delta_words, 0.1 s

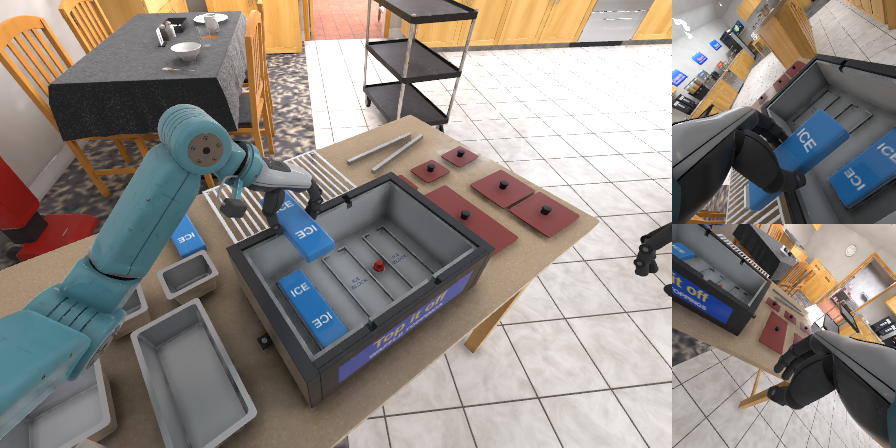R 458 376 259, 0 100 2, -33 -2 94, 20, tips 15 29 124, 24 64 125, 6 64 125. L -71 397 393, 3 100 2, -81 3 -58, 49, tips 15 -14 124, 21 -78 125, 4 -78 126. Base. Head 16 46. Camera 560, 0 72 69, 100 0 0

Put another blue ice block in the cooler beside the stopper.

R right 0 tipaway 0 open 1t500500500i500500500m500499500 L right 52 near 9 tipaway 0 close 15t502466491i499522495m500514497 B500500500
